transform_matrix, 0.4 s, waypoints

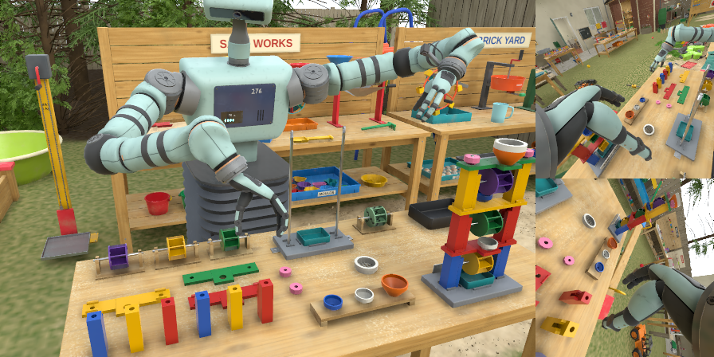R 608 -131 207, 29 -12 -95, 36 93 0, 66, tips 13 0 104, 18 78 105, 4 79 105. L 476 333 381, -27 -42 -87, -84 54 0, 81, tips 13 10 103, 18 -89 104, 3 -90 105. Base. Camera 1275 -373 594, -87 34 -37, 36 93 1
right matrix: -0.883 0.365 0.294 0.608 0.346 0.931 -0.116 -0.131 -0.316 -0.001 -0.949 0.207; gripper: 0.066; thumb: 0.013 0.000 0.104; index: 0.018 0.078 0.105; middle: 0.004 0.079 0.105
left matrix: -0.471 -0.840 -0.270 0.476 -0.727 0.543 -0.421 0.333 0.500 -0.002 -0.866 0.381; gripper: 0.081; thumb: 0.013 0.010 0.103; index: 0.018 -0.089 0.104; middle: 0.003 -0.090 0.105
base: 0.000 0.000 0.000

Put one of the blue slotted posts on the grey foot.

right matrix: -0.892 0.073 0.446 0.577 0.064 0.997 -0.035 -0.252 -0.447 -0.002 -0.894 0.123; thumb: 0.013 -0.001 0.104; index: 0.018 0.079 0.105
left matrix: -0.471 -0.840 -0.271 0.476 -0.727 0.543 -0.420 0.332 0.500 -0.001 -0.866 0.381
